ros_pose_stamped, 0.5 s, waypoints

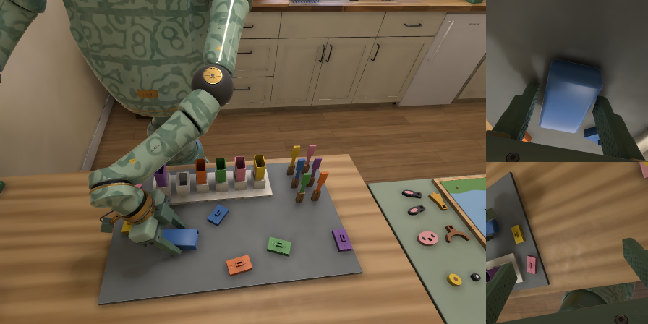R 427 -278 245, 30 37 -88, 0 -92 -39, 110. L 524 122 28, 1 47 -88, -100 3 0, 57. Base. Camera 850 251 626, -69 4 -72, 1 100 4
right_pose: {position: {x: 0.4272, y: -0.2782, z: 0.2455}, orientation: {x: -0.969, y: 0.031, z: -0.147, w: 0.198}}
right_gripper: {position: 0.1100}
left_pose: {position: {x: 0.5242, y: 0.1223, z: 0.0278}, orientation: {x: -0.674, y: 0.697, z: 0.170, w: 0.173}}
left_gripper: {position: 0.0567}
base: {forward: 0.0000, left: 0.0000, turn_left: 0.000}

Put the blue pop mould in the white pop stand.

right_pose: {position: {x: 0.4276, y: -0.2777, z: 0.2456}, orientation: {x: -0.970, y: 0.031, z: -0.145, w: 0.195}}
left_pose: {position: {x: 0.5251, y: 0.1362, z: 0.0240}, orientation: {x: -0.693, y: 0.720, z: 0.010, w: -0.001}}
left_gripper: {position: 0.0657}
base: {forward: 0.0000, left: -0.0001, turn_left: -0.001}
